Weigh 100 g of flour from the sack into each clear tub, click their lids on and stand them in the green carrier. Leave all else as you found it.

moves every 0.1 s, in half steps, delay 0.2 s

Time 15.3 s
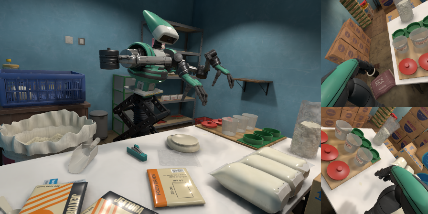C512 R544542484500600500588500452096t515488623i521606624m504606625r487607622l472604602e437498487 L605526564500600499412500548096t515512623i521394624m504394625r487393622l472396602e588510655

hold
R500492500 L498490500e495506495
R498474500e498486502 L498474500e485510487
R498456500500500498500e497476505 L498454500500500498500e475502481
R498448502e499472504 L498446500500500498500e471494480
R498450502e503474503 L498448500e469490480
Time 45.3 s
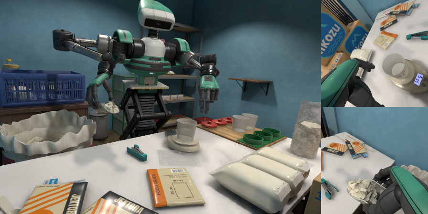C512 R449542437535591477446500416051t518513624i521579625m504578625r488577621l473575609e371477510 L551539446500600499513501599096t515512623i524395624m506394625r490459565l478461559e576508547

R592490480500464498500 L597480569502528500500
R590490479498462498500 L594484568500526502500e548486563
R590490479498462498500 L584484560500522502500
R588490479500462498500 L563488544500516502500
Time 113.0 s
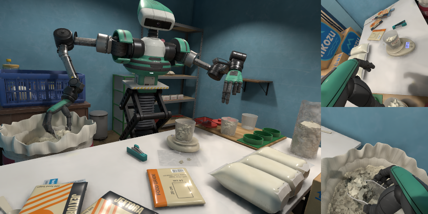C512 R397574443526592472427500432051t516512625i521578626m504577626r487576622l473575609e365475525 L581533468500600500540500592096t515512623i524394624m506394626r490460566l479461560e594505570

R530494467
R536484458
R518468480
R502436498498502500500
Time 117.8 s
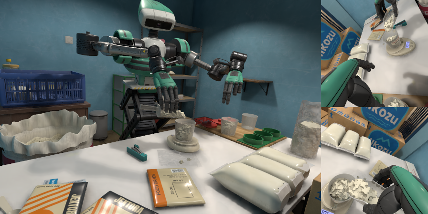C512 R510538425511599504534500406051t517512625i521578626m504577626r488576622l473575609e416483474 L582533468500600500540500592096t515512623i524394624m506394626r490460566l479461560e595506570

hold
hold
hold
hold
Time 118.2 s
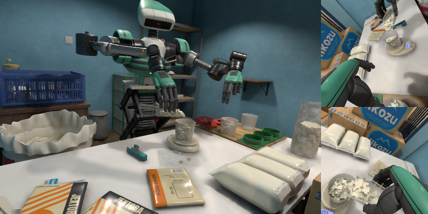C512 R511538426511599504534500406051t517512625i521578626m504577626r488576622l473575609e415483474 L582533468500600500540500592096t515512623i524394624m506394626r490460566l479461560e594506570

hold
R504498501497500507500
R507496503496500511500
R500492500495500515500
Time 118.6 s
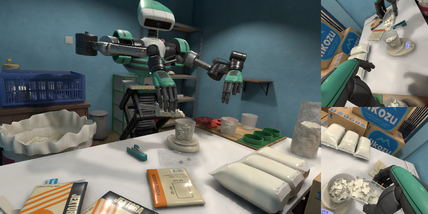C512 R511538426510599504534500406051t517512625i521578626m504577626r488576622l473575609e416483474 L581533468500600500540500592096t515512623i524394624m506394626r490460566l479461560e595506570

R496494499495500513500
R526504509496500509500
R553514517
R518504506
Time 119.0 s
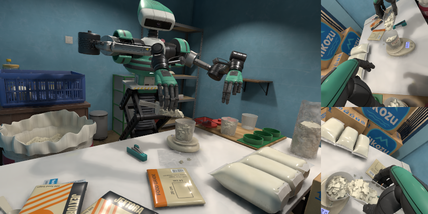C512 R512537426501600500534500406051t517512625i521578626m504577626r488576622l473575609e420482473 L581533468500600500540500592096t515512623i524394624m506394626r490460566l479461560e595506570

R461488488e465490508
R456484487
R490490500
R511500506
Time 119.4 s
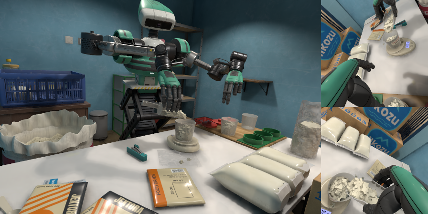C512 R511537425501600500534500406051t517512625i521578626m504577626r488576622l473575609e419481473 L582533468500600500540500592096t515512623i524394624m506394626r490460566l479461560e594505570

hold
hold
hold
hold
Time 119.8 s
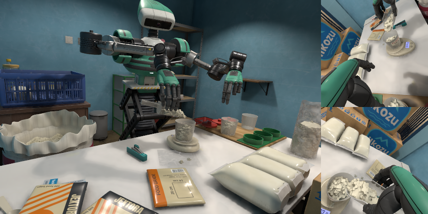C512 R512537426500600500534500406051t517512625i521578626m504577626r488576622l473575609e420482473 L582533468500600500540500592096t515512623i524394624m506394626r490460566l479461560e594505570

hold
R502496502499500506500
R505494503498500511500
R498492502497500515500
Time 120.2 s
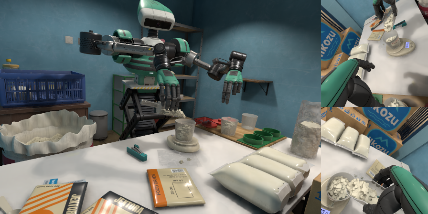C512 R512537426499600500534500406051t517512625i521578626m504577626r488576622l473575609e421481473 L581533468500600500540500592096t515512623i524394624m506394626r490460566l479461560e594505570

R496496499497500515500
R526506509
R555516517
R518504506
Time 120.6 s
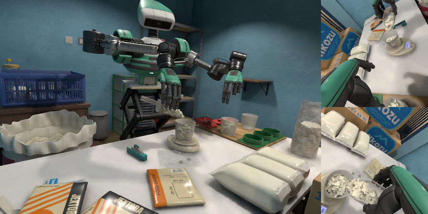C512 R513536427491600498534502406051t517512625i521578626m504577626r488576622l473575609e426481472 L581533468500600500540500592096t515512623i524394624m506394626r490460566l479461560e594505570

R461484488498500500500e464490504
R456482487
R490492500
R511498506
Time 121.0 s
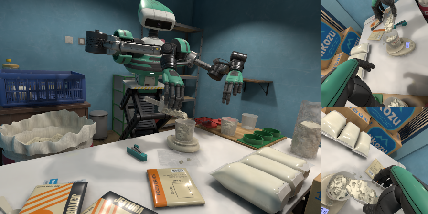C512 R512536426490599498534501406051t517512625i521578626m504577626r488576622l473575609e425480472 L581533468500600500540500592096t515512623i524394624m506394626r490460566l479461560e595506570

Rt504557477m500480494r499493499l502498500
hold
hold
hold
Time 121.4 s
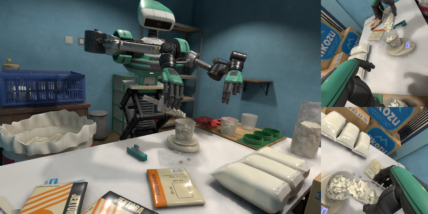C512 R513536427490599498534501406051t517512625i521578626m503577626r487576622l474574609e426480472 L582533468500600500540500592096t515512623i524394624m506394626r490460566l479461560e595506570

Rm501481494l500499500
R500498500
hold
R496496499499500506500
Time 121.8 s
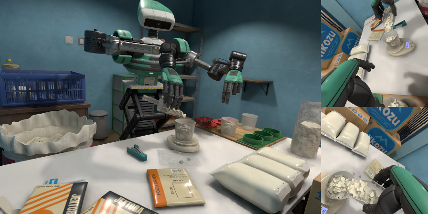C512 R513536427490599498534501406051t517512625i521578626m503577626r486576622l474574609e426480472 L581533468500600500540500592096t515512623i524394624m506394626r490460566l479461560e595506570

R493496495497500513500
R519506504497500513500
R557520516
R535512513498500502500
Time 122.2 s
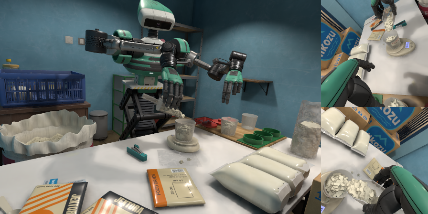C512 R512535426485599496534502406051t517512625i521578626m503577626r486576622l474574609e427480471 L581533468500600500540500592096t515512623i524394624m506394626r490460566l479461560e595506570

R472488492e472490502
R450476484r501493499l499499500
R479486496
R509496506
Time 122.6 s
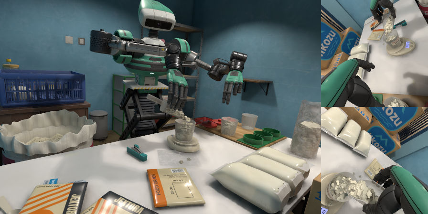C512 R514536426483598495534501406051t517512625i521578626m504577626r486576622l474574609e432480471 L582533468500600500540500592096t515512623i524394624m506394626r490460566l479461560e595506570

hold
hold
hold
Rt502557477l500498500
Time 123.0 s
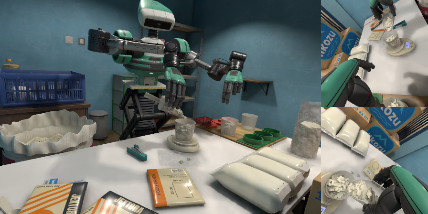C512 R514535427483598495534502406051t517512625i521578626m504577626r487576622l473574609e430479471 L582533468500600500540500592096t515512623i524394624m506394626r490460566l479461560e594506570

hold
hold
hold
hold
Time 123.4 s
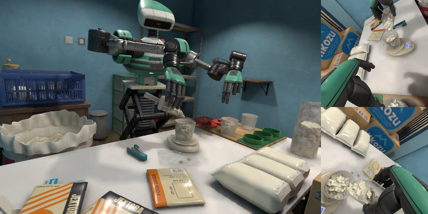C512 R514535427483598495534501406051t517512625i521578626m504577626r487576622l473574609e430479471 L581533468500600500540500592096t515512623i524394624m506394626r490460566l479461560e595506570

hold
hold
R498500500501500496500
R498502498504500489500
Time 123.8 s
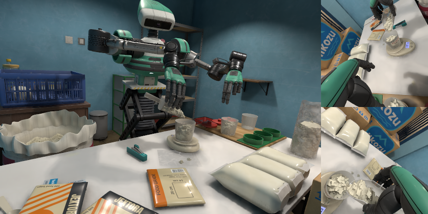C512 R514535427483598495534501406051t517512625i521578626m504577626r487576622l473574609e430479471 L581533468500600500540500592096t515512623i524394624m506394626r490460566l479461560e595506570

R494508499506500480500
R491510498508500472500
R489514498509500467500
R489514496510500463500
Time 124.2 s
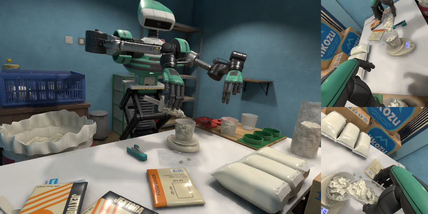C512 R514536427493600499534501406051t517512625i521578626m504577626r487576622l473574609e427480472 L582533468500600500540500592096t515512623i524394624m506394626r490460566l479461560e595506570

R489516498510500463500
R489514498510500463500t501557477r501493498
R491514498511500465500
R491514498509500467500e463510516
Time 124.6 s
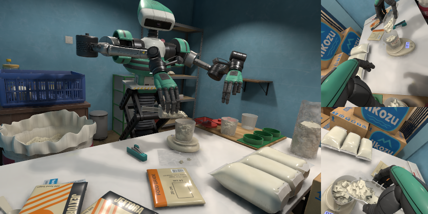C512 R513540427521598507534500406051t517512625i521578626m504577626r487576622l473574609e413486475 L581533468500600500540500592096t515512623i524394624m506394626r490460566l479461560e595506570

R493510497507500476500
R489504498505500485500
R465502491
R448500485
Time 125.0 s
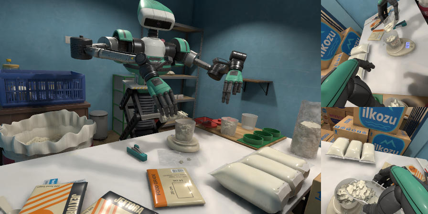C512 R512542426537592512534499406051t516512625i521578626m504577626r487576621l473574609e408487477 L581533468500600500540500592096t515512623i524394624m506394626r490460566l479461560e594505570

R485500495
R535500511
R548498514500500500500
R524498507
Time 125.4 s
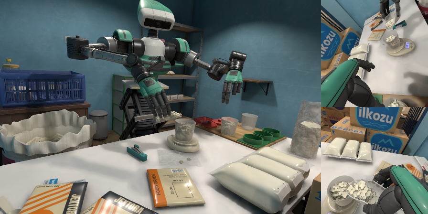C512 R508542425539591513534499406051t516512625i521578626m504577626r487576621l473574609e403487479 L581533468500600500540500592096t515512623i524394624m506394626r490460566l479461560e594505570

hold
hold
hold
hold
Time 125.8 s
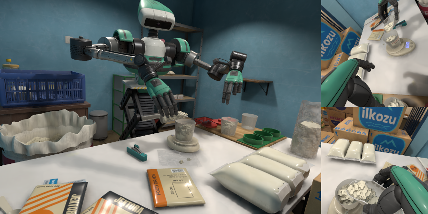C512 R512542426538591513534499406051t516512625i521578626m504577626r487576621l473574609e407488478 L582533468500600500540500592096t515512623i524394624m506394626r490460566l479461560e594505570

R484490503500504500500 L488502492500498500500
R465478508500508500500 L472504482500494500500
R435466512500512500500 L443508465500486500500
R413464515500518500500 L422510451500480500500
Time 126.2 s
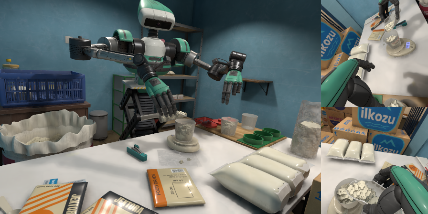C512 R510541427539591512532499405051t516512625i521578626m504577626r487576621l473574609e406488478 L580533467500600500539500592096t515512623i524394624m506394626r490460566l479461560e594505569

R397476514500522502500 L408514442500478500500
R390494513503524505500 L405514439500476500500
R388504512504524507500 L405516439498476498500
R388508512503524505500 L405514439498476498500
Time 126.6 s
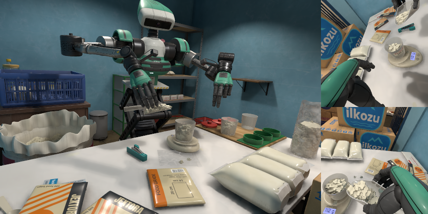C512 R490535429539592506517499401051t516512625i521578626m504577626r487576621l473574609e389484488 L562536455499600501524499597096t515512623i524394624m506394626r490460566l479461560e586507557

R386508510501524506500 L403516439498476498500
R386508510501524506500 L403516439498476500500e431490435
R388508510504526507500 L407514440498476500500
R388508510504526507500 L416512444500478498500
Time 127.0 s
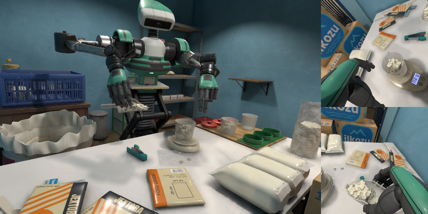C512 R469537431536593501502501400051t516512625i521578626m504577626r487576621l473574609e380481497 L545539444500600501510499600096t515512623i524394624m506394626r490460566l479461560e576508547

R388508510501524506500e463484565 L434510457500484498500
R388508512501524506500e464488571 L457508472498490500500
R390506511501526506500 L481504488498494500500
R390506511503526505500
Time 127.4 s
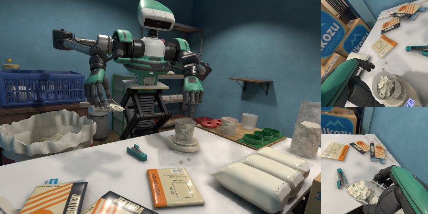C512 R443539432532595495482502402051t516512625i521578626m504577626r487576621l473574609e369476515 L529542433500600501496499600096t515512623i524394624m506394626r490460566l479461560e559504535

R390510511504524507500
R388508510502524508500
R388508510501526506500
R388508510501526506500
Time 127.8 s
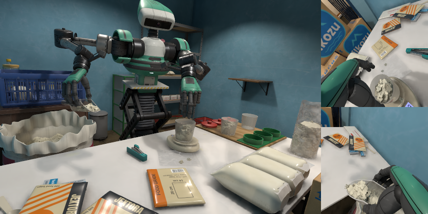C512 R420541434526596492464502407051t516512625i521578626m504577626r487576621l473574609e365473527 L528542432500600500495500600096t515512623i524394624m506394626r490460566l479461560e559504535

R390506509501526506500
R390506509501524506500e496492540
R394506510501524506500e497496535
R402508509503522505500
